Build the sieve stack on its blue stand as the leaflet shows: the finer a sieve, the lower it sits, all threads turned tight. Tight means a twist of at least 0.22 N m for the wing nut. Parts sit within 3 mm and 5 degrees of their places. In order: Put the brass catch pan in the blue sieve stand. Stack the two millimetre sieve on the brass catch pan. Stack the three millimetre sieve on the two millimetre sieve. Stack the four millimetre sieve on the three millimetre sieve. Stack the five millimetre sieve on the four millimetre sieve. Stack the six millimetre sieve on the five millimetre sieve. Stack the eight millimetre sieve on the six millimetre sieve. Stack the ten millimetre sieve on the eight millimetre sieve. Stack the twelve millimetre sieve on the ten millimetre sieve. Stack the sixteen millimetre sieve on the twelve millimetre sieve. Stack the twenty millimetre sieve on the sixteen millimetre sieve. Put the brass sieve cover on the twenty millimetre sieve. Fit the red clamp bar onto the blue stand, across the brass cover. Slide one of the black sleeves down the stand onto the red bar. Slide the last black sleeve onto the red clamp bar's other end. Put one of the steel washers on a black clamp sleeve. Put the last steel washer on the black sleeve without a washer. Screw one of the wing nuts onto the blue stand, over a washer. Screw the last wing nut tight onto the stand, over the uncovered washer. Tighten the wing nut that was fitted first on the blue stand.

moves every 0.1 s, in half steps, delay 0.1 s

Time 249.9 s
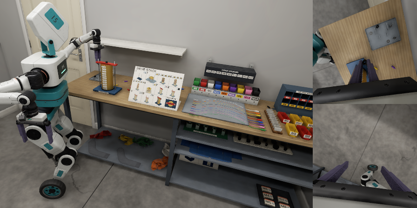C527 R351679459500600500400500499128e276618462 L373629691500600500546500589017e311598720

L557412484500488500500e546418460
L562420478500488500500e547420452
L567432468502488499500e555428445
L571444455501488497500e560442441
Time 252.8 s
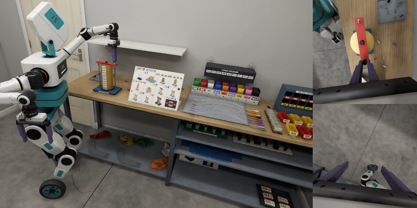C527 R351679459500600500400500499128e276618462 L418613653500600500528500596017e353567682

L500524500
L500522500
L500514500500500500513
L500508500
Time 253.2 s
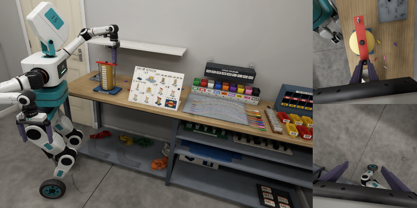C527 R351679459500600500400500499128e276618462 L418616653500600500528500596017e353568684

hold
hold
L500496500
L498478501
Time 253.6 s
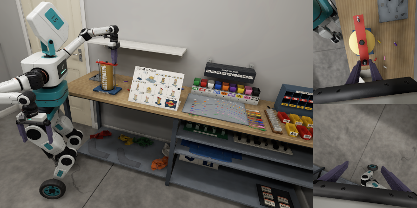C527 R351679459500600500400500499128e276618462 L418617653500600500528500596030e353568684

L495458503
L479448523500502500500
L460448545500504500500
L445454565
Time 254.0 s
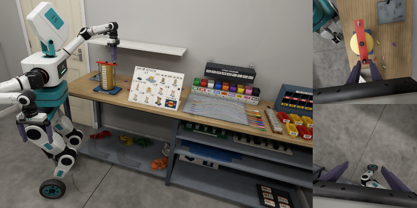C527 R351679459500600500400500499128e276618462 L416610655500600500529500596030e351566684

L436466574500504500500e441496549
L434496577e434510560
L434530577e435528569
L439558571
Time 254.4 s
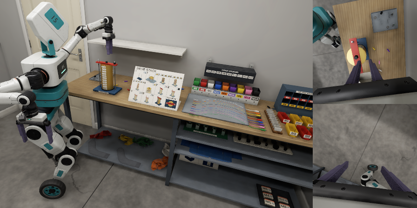C527 R351679459500600500400500499128e276618462 L403603670501600500531500595030e339566695

L445572562499502503500
L445578551
L440582540
L435584529
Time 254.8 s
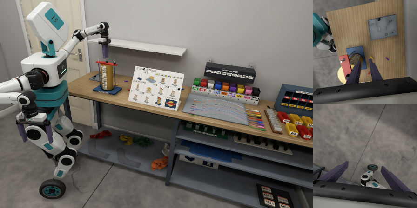C527 R351679459500600500400500499128e276618462 L389620685500600500532500595030e322582713

L433584522
L432586516
L431586512
L431584507
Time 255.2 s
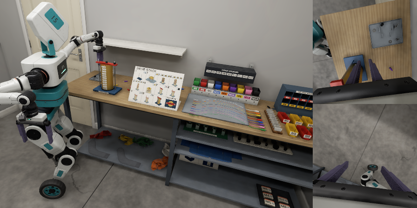C527 R351679459500600500400500499128e276618462 L374639690500600500532500595030e309600721

L430584506
L430584513500498500500
L433582525
L439578542e417582480
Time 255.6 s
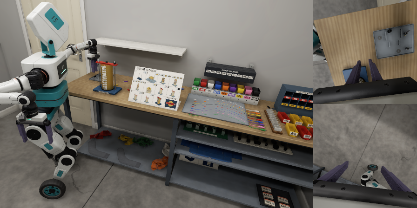C527 R351679459500600500400500499128e276618462 L361655692501600500531500595030e298616722

L446572560e415554472
L457558576501498502500e422526473
L470544585e435502478
L481532591501498502500e458480487
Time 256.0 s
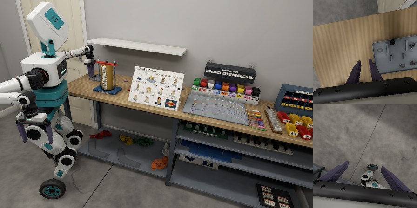C527 R351679459500600500400500499128e276618462 L348672706500600500530500595030e276629716

L489524596e475470495
L497518598502498499500
L502512594502498499500
L506506582
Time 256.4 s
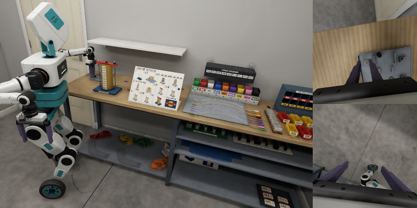C527 R351679459500600500400500499128e276619462 L346677724500600500529500596030e273625715

L508504562
L506500534
hold
hold
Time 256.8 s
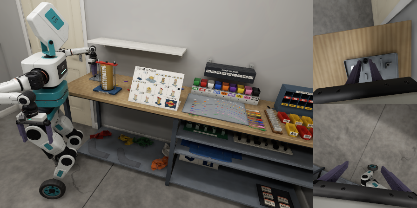C527 R351679459500600500400500499128e276619462 L347678738500600500529500596030e276623717

hold
L500500500
L500502500
L502510499
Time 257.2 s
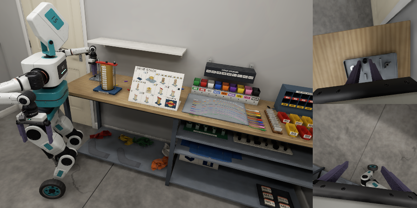C527 R351679459500600500400500499128e276619462 L347678738500600500529500596030e276623717

L502518499
L500518500
L500514500
hold
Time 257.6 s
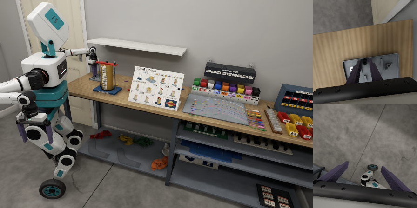C527 R351679459500600500400500499128e276619462 L347681738500600500529500596030e276623717

L500502500
L500500500500500500478
hold
hold
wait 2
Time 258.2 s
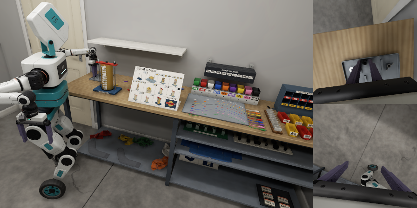C527 R351679459500600500400500499128e276619462 L347682738500600500529500596020e276623717

hold
L500498500
L500486500
L500476500
L500482500e506506501
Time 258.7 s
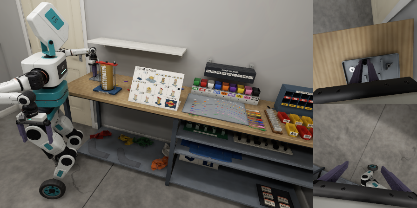C527 R351679459500600500400500499128e276619462 L347680738500600500529500596017e276623717

L500494500
hold
hold
L496498476500498500500
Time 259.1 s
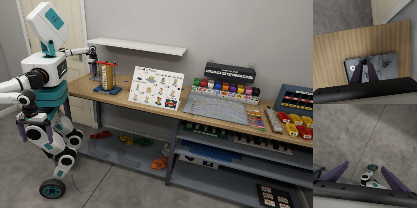C527 R351679459500600500400500499128e276618462 L347678738500600500529500596017e276624717

L493496449
L493492423
L498486406
L507476397
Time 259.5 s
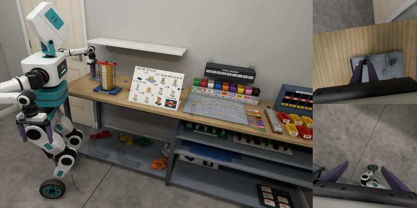C527 R351679459500600500400500499128e276618462 L346677726500600501528499596017e273624715

L518466397
L533454404
L545446415498498501500
L553436424
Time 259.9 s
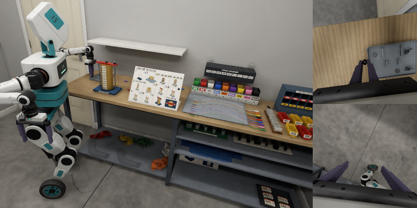C527 R351679459500600500400500499128e276618462 L351669705500600501527499596017e282620719

L557428434497500499500
L555420442
L552416451
L544416461
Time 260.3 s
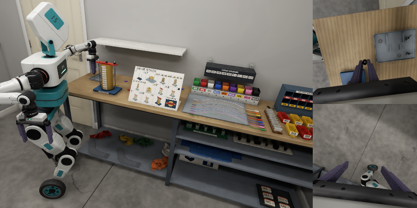C527 R351679459500600500400500499128e276618462 L362652691500600500527500596017e303612723

L538418470e565446493
L533418478e546428486
L528414484e528418481
L525412483e522416476
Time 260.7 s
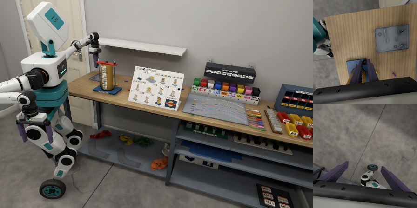C527 R351679459500600500400500499128e276618462 L370636685500600500527500596017e313602721

L528406477e524410467
L528408462e528410460
L524424441e531422456
L516448430500502500500
